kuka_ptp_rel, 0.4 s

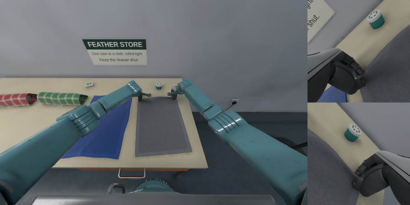R joints 59 6 -40 43 22 -52 21, 676 -148 813, -2 0 -100, 100 8 -2, 7, tips 17 41 120, 21 61 123, 4 64 123. L joints 64 8 -66 48 27 -56 51, 658 102 813, -1 0 -100, -100 -7 1, 9, tips 16 -40 121, 20 -62 124, 4 -65 124. Torso joints 320. Base. Head 0 49. Camera 141 0 1373, 66 0 -75, 0 -100 0

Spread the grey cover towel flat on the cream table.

R: PTP_REL {A1 -0.70, A2 0.56, A3 0.00, A4 1.52, A5 -0.16, A6 -0.57, A7 0.36}
R: GRIP(26.7)
R: SET_thumb({thumb_x -1.6, thumb_y -12.6, thumb_z 3.6})
R: SET_index({index_x 1.1, index_y 7.4, index_z 2.5})
R: SET_middle({middle_x 0.0, middle_y 3.0, middle_z 2.8})
L: PTP_REL {A1 -0.30, A2 0.43, A3 -0.03, A4 1.18, A5 -0.29, A6 -0.56, A7 0.47}
L: GRIP(26.7)
L: SET_thumb({thumb_x -0.5, thumb_y 12.1, thumb_z 2.6})
L: SET_index({index_x 1.2, index_y -6.0, index_z 1.4})
L: SET_middle({middle_x 0.0, middle_y -0.5, middle_z 1.4})
